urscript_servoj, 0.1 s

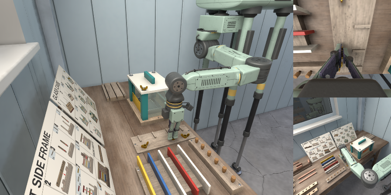R joints -92 87 93 103 -87 -88 -9, 607 327 755, 0 0 -100, -4 -100 0, 3. Torso joints 618. Base. Camera 921 868 1252, -31 -84 -45, -94 35 -1
servoj([-1.6104, 1.5172, 1.6190, 1.7954, -1.5115, -1.5362, -0.1485])
rq_move(249)
set_torso([0.618])
set_base([0.000, 0.000, 0.0000])

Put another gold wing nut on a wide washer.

servoj([-1.6111, 1.5351, 1.6131, 1.7986, -1.5297, -1.5378, -0.1500])
rq_move(255)
set_torso([0.622])
